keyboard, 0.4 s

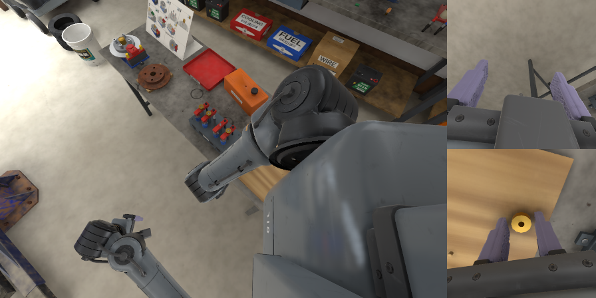R 131 989 316, 0 100 0, -93 0 37, 38. L -301 718 -23, 0 100 0, 9 0 100, 94. Base. Head -85 68. Camera 1020, 0 93 38, 100 0 0

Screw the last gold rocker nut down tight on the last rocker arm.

R> f1 x38
